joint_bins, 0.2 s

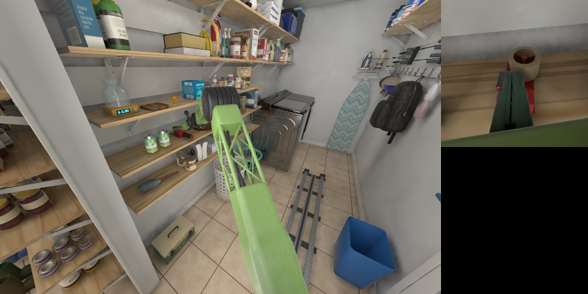R joints -8 46 74 93 32 60, 1160 293 369, 66 63 -40, 73 -66 16, 0. Torso joints 605. Base. Camera 29 178 782, 86 -16 -48, -18 -98 0

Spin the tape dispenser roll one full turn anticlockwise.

135 116 151 141 136 112 98 128 128 128 128
